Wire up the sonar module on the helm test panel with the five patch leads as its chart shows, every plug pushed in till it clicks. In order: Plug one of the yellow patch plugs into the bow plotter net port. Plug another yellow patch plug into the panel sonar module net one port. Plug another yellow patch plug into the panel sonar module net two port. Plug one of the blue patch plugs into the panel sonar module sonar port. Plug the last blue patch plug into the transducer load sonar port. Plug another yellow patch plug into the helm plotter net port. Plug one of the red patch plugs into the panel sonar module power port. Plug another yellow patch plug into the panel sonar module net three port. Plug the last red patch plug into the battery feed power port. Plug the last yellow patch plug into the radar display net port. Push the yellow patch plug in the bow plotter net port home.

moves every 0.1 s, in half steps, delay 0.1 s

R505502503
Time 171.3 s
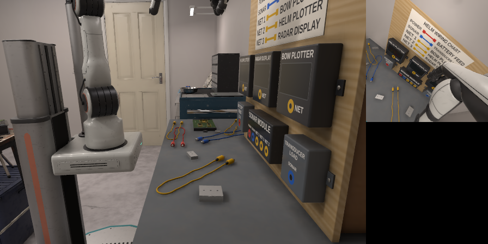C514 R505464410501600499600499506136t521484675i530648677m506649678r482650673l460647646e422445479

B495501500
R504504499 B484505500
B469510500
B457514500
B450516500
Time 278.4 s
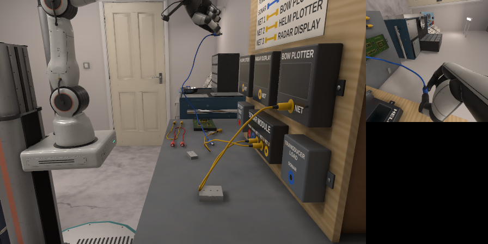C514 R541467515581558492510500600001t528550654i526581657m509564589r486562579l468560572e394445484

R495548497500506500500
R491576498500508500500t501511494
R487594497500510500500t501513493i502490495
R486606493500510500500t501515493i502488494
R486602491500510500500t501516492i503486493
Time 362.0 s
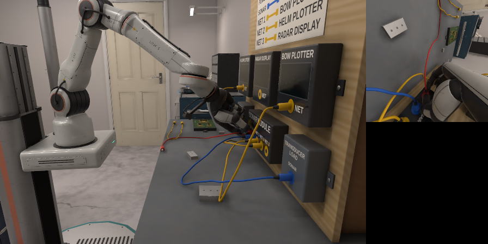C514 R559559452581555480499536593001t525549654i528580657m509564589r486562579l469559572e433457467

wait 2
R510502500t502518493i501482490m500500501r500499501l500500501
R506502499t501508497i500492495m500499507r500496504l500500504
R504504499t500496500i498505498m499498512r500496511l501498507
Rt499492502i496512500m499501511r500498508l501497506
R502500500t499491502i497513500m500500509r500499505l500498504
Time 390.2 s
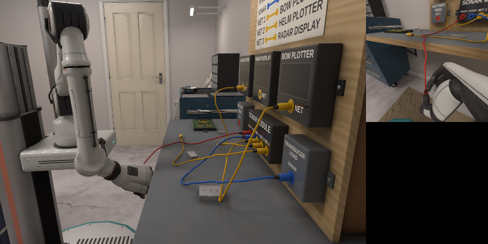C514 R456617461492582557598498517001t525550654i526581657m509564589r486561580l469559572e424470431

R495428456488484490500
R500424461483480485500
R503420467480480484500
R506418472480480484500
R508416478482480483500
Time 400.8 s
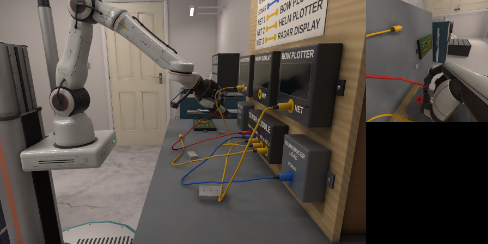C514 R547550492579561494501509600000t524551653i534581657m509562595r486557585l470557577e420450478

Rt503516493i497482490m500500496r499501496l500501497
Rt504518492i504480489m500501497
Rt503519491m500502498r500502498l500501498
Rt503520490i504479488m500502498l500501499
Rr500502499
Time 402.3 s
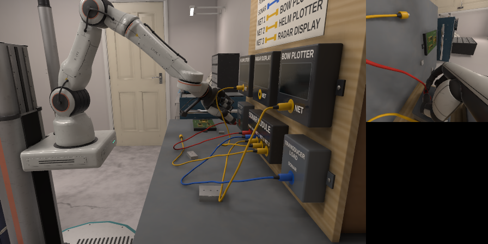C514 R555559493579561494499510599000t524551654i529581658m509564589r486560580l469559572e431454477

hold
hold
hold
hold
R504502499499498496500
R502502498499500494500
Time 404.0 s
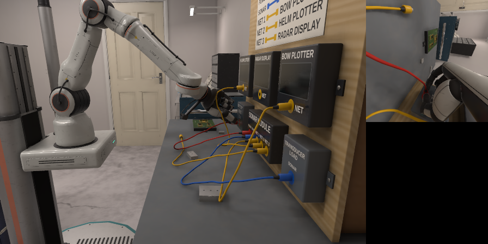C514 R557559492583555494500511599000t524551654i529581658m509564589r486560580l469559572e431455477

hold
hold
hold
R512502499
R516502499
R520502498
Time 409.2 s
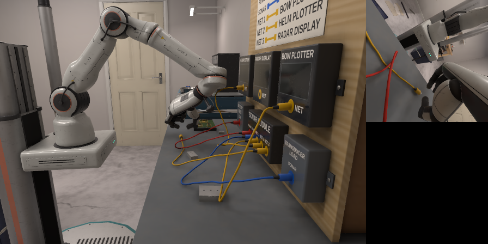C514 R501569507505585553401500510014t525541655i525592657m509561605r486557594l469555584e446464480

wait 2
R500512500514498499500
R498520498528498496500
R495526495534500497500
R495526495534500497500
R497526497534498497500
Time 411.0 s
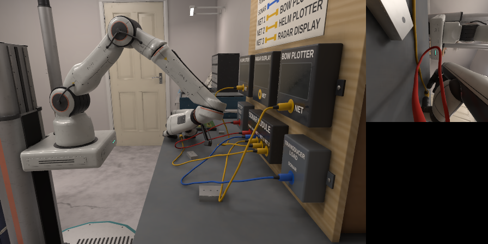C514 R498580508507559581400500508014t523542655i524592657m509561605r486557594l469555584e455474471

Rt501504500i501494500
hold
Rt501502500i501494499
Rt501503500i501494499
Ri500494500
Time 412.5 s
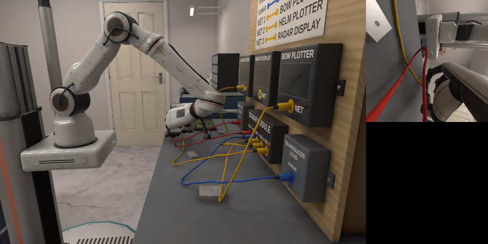C514 R497572507508559580401500510000t522551653i537578656m509562596r486557586l470557577e450469472

R451428451500526500500t507515494i495484490m500500496r499501496l500501497
R462428447500528500500t506518491i501482488m500501496r500501497l500501497
R478424445498530500500r500502497
R490422443498530500500t504518491m500502498
R493422440500530500500r499502499
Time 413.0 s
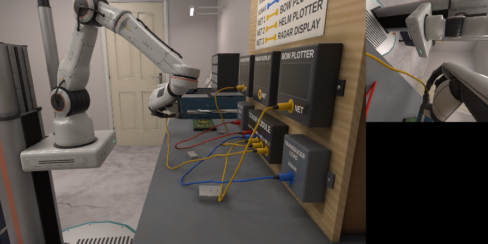C514 R487550494529560574406502535001t524550654i527581657m509563590r486559581l469559573e426453470

R495424438500528500500
R497426435500528500500
R498428431498530500500
R501432426498532500500
R504442422500530500500
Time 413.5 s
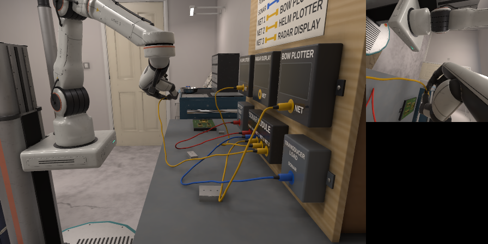C514 R486528476549561562420504560002t525549654i526580657m509564589r485560580l469559572e409448472

R511448416500530498500
R523456413498532498500
R535462413498532498500
R547468414498532498500
R556474417498534498500
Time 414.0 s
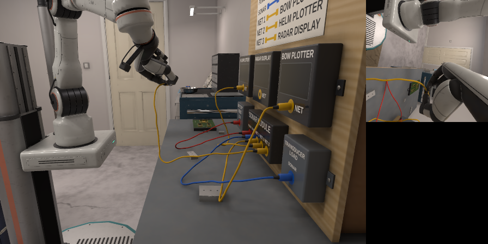C514 R491514453565562545440505580002t525549654i526580657m509564589r485560580l469559572e406447470

R566482425496534499500
R578488432496534499500
R589494446495534497500
R596502461495534497500
R601504473495534497500
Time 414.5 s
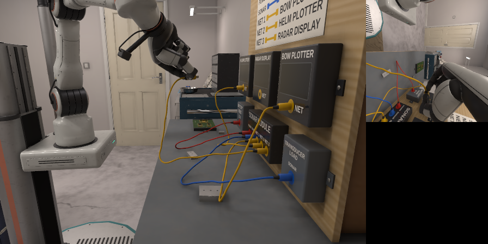C514 R511509433575562523466507594002t525549654i526580657m509564589r485560580l469559572e412450463

R603504482495534497500
R605504492495534497500
R602504501495534497500
R584502503495528497500
R560502502495520497500
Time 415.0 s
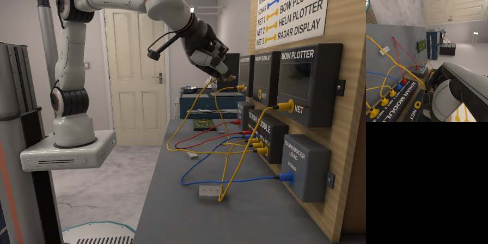C514 R538510429578562499495509599002t526549654i526580657m509564589r485560580l469559572e419452462

R533500499497512497500
R514500499
hold
R504502499500500498500t502515493i503486492m500500499r500501499
Rt501510495i501490494m500501498r500502498l500501498
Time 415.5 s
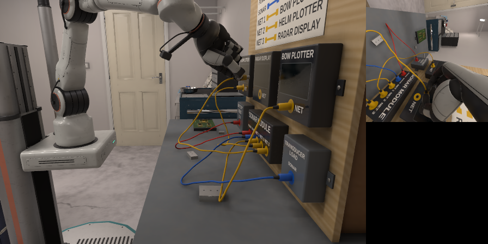C514 R546510429579561490505510599002t526549654i526580657m509564589r485560580l469559572e420452463

Rt501508497i500492496l500501499
Rm499500500r500501499
R502504502m500499501
hold
hold
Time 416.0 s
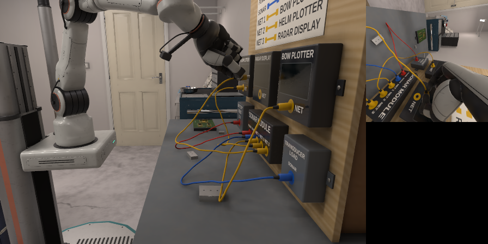C514 R546510429579560490505510599002t525549654i526581657m509564588r486562578l468560571e420452463

hold
hold
R504502499
hold
hold
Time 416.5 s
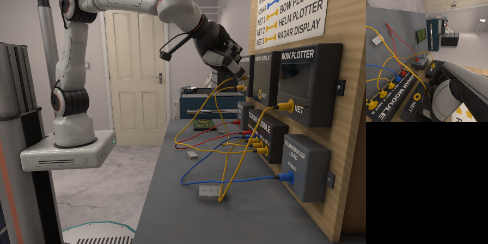C514 R546510429579560490505510599002t525549654i526581657m509564588r486562578l468560571e420452463

R510518500501498504500
R517534503499496506500
R521542502499496506500t501509496i502491495m500500501r500499501l501499501
R519540502499496506500t501508497i502492496
R518538500500496508500
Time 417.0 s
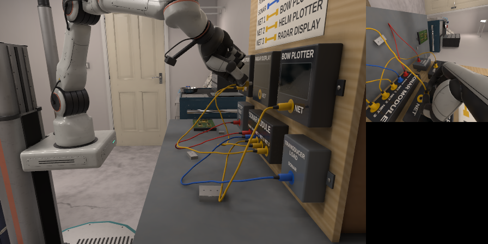C514 R548515429577563492502511599002t525549654i526581657m509564588r486562579l468560571e424454461

R518536500500496508500
R518524500501498504500
R519510502
R515502501
hold
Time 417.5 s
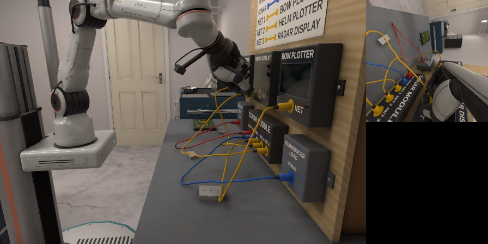C514 R552523430574567494499510599002t525549654i527581657m509564589r486561580l469559572e430458458

hold
R502502500
hold
hold
hold
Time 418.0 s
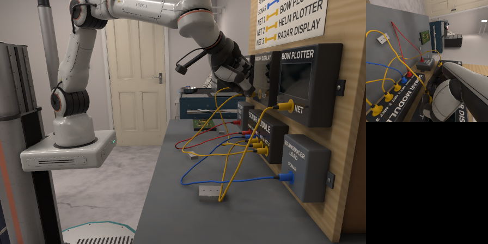C514 R553522430574567494499511599002t525549654i527581657m509564589r486561580l469559572e430458458

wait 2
R504502499
R506500499500500502500
R510500498
R512502499
R512504499
hold
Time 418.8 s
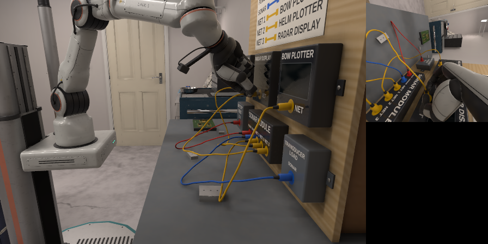C514 R554522430574567494499510599002t525549654i527581657m509564589r486561580l469559572e431459457

R506502501
hold
hold
hold
hold
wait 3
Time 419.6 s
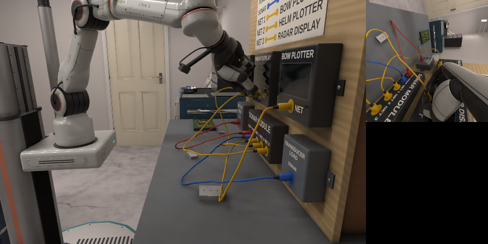C514 R555522430574567494499510599002t525549654i527581657m509564589r486561580l469559572e431459457

R508504498
R510504498
Rt500510496i501490495
R508502500t501512495i502488493
Rt501514494i502486492
Rt502516493i503485491
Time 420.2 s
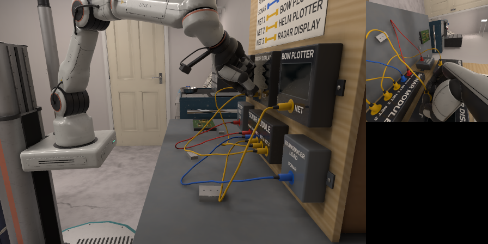C514 R555522430574567494499510599002t525549654i526580656m509564589r486561580l469559572e432460457

R506502499t502518492i503483490
Rt502519491i504482489
hold
hold
R512502498
R516502499500500498500
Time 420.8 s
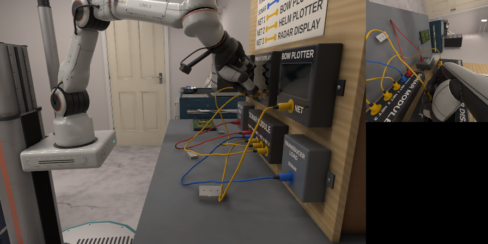C514 R555522430574567494499510599002t525549654i526581656m509564589r486561580l469559572e432460457

R518502498
R520502498
R522502497
R522502497
R516502499
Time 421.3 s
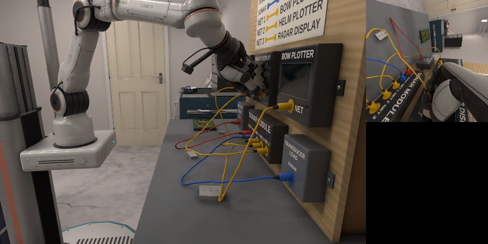C514 R557522430574566494499511599002t526549654i526581656m509564589r486561580l469559572e433461456

hold
hold
hold
R510502498t500510496i502490495
R504502499t499500500i500499500
Rt500499500i500501500
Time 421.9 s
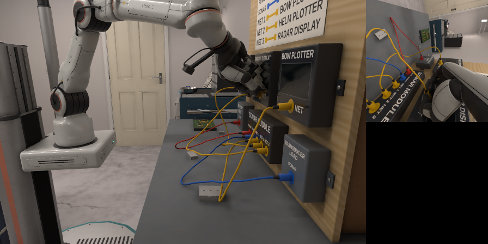C514 R557522430575566494499511599002t526549654i526581656m509564589r486561580l469559572e433461456

R504502499t500498500i499502500
R502500500t500498500i499502500
R494494501t500497500i500502500
R465470501t499492501i499510500m500499506r500497504l501498504
R436446499500498500500t498487501i498515500m500499508r500495505
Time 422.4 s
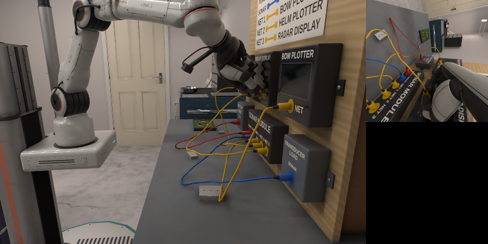C514 R556521430574566494499510599007t526545654i526584656m509564589r486561580l469559572e432460457

R420440488500492502500t494484508i497518505m500500508r500498508l501498508
R417456475501486504500t496488509i497512508m500500508r500499505l501498506
R421478453503482503500t498494506i498507507m500499507r500500504l500500505
R422494439502480502500t500498502m499499506r500500503l500500502
R424506430502478502500r500500503l500500503
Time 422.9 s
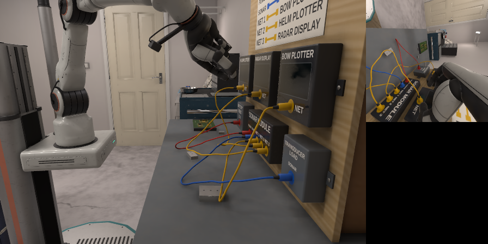C514 R533508423575566502489510599035t521528663i522605664m509562603r486557589l469556581e421454458

R427512427501476504500m500500502r500500503
R429518425500476502500r500500503
R432520429500478502500l501500501
R445518444498484502500
R464514463498490500500
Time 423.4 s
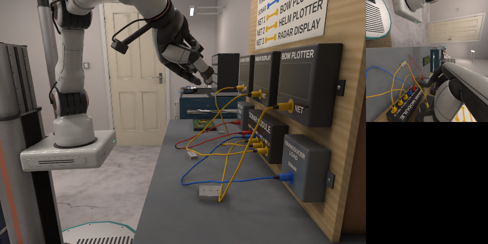C514 R513511404573566517469510594035t521527663i522606665m509562606r486557593l470556584e422460446

R482510481498494500500
R494506491
R502504498
R502504500500500502500
hold
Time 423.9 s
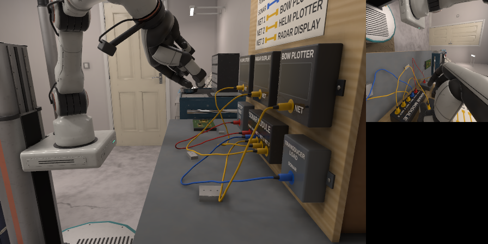C514 R509512400572566519465511593035t521527663i521606665m509562606r486557593l470556585e422462442

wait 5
R503502503
hold
R502502502
hold
R508502498t501502495i501497495
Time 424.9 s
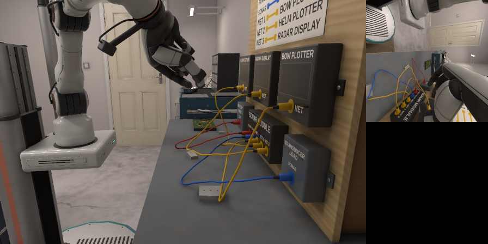C514 R509512400572566519465511593035t521527663i521606665m509562606r486557593l470556585e422462442

R531500483496508499500t502508491i502492492
R559500469491518496500t502511492i502489493
R572500462489522494500t502510496i502490497
R573500458489522494500
R573498458486524493500t500500502i500499500
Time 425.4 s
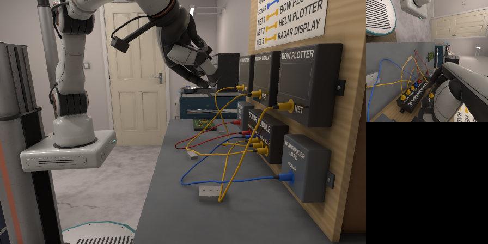C514 R522512393575565507477516596017t524539654i524593657m509562606r486557593l470556585e425465440

R573496458486524493500t500499499i501495498m500500498r500500499l500500499
R573496458486524491500t500499500i500499500m499500500r500500501l500499500
R571498458486524491500t500502498i500498499r499500500
R558498465486520493500t500502500i499502501m500500501r500500501l500500501
R546496474491516494500
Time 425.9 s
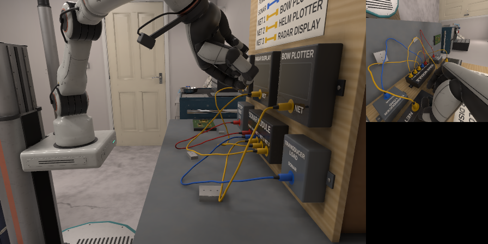C514 R540511381578560485497527596015t524540654i525590656m508562605r486557594l470555585e431470437

R528498486493510495500
R515500493495506497500
hold
hold
R504500499
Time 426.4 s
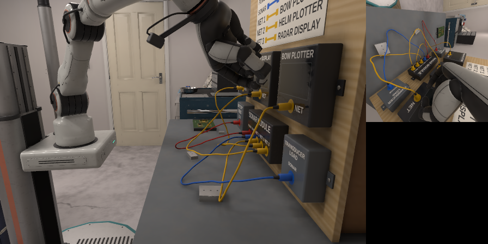C514 R545510378579558478504531595015t524541654i524592657m509562605r486557594l469555585e433470438

hold
hold
R504502499
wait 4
R504500499
hold
hold
hold
R524516497
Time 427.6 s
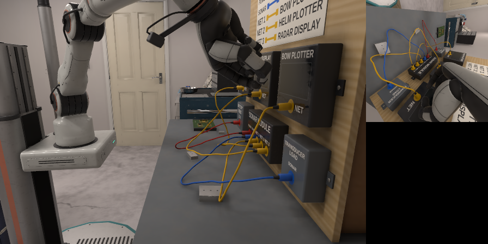C514 R545510378579557478504531595015t524541654i524592657m509562605r486557594l469555585e433470438

R544528497
R556538494
R552534495
R535532491
R520530490
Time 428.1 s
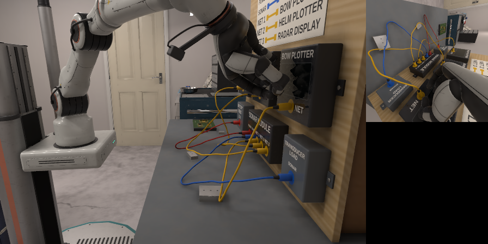C514 R555517377579558478504531595015t524541654i524592657m509562605r486557594l469555585e440479434

R509524492
R505518495
R503510495
hold
hold
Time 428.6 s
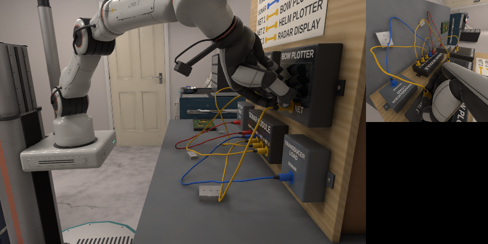C514 R557522375579557478504531595015t524541654i524592657m509562605r486557594l469555585e441481433

hold
Rt500505500i500495500
hold
Ri501495500
Rt501502500i501495500
Rt500502500i500495500
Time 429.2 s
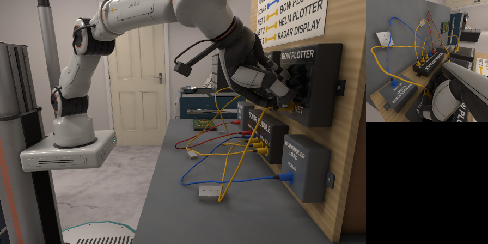C514 R557522375579557478504531595007t524546654i525587657m509562605r486557594l469555585e441481433

Rt500502500i500495500
Rt500503500i501494500
Rt500504500i500499499
Rt500504500
R506502499t501506497i501492496m500500498r500500498l501500498
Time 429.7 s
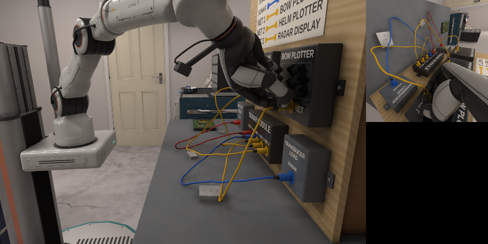C514 R557522375579557478504531595002t524549655i526583657m509562605r486557594l469555585e441481433

Rt502512493i503484492m500499495r500500496l501500496
Rt502517490i504479488r500500496
Ri504480489m500500495r500500496l501501496
Rt502518492i503480489m500500495r500500496l501501496
Rr500500496
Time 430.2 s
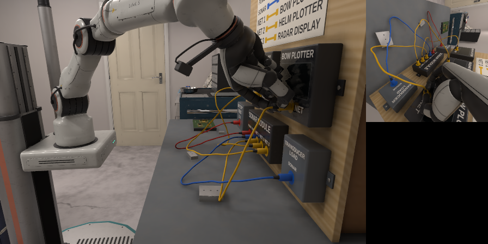C514 R557522375579557478504531595000t524550653i528581657m509561599r486557589l470556580e441481433

Rm500500496r500501496l500501497
Rm500500496r500501496l500501497
R508498498500500502500
R510496498500500508500m500501496r499501496l500501497
R512494498500500510500
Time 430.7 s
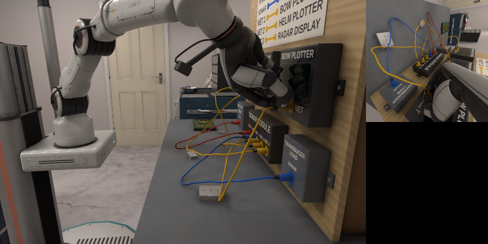C514 R557522376578559478504531595000t523551654i525582658m509561593r487557583l470558575e441482432

R516496497
R518498496i504479488m500502498r500502499l500501499
R520498496
R520500496
R519502494r499502499
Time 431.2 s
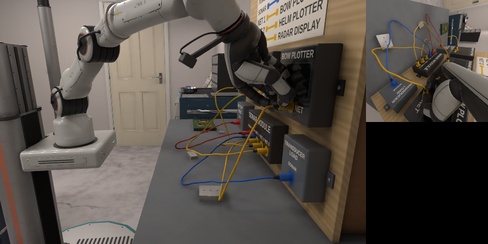C514 R558522376576562478502531595001t526551654i529582657m509564589r486560580l469559573e445487431

R519502494
hold
hold
R516502499
R515502501
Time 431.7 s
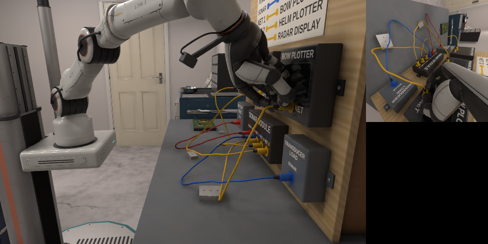C514 R558522376576562478502531595001t526551654i529582657m509564589r485561580l469559573e445488430

hold
R518502500
hold
R520502500
hold
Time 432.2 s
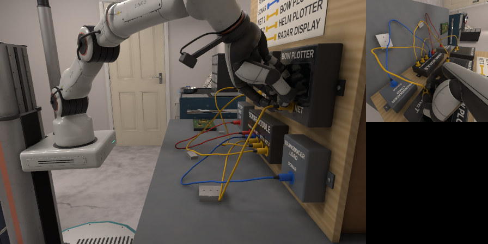C514 R558522376576561478503531595001t526551654i529581657m509564589r485561580l469559573e445487431

hold
R514502499
R508502498
R506502499
R504502499
R504502499
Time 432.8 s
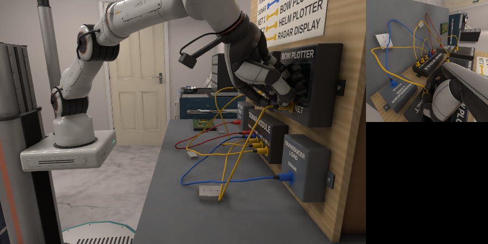C514 R558522376576561478503531595001t525551654i529581658m509564589r485561580l469559573e444486431

hold
hold
R502502498
R500502498
Rt503518490
hold
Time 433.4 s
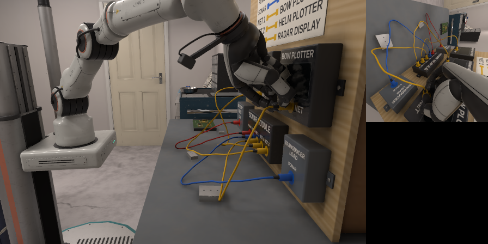C514 R557522376576561478503531595001t524550655i529580658m509564589r485561580l469559573e444485432

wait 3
R504500499t502510495i500489494
R508500498t501500500i500499500
Rt500499500i500501500
Rt500498500i500502500
R504498499t500498500i500502499
R496492501t500497500i500502499
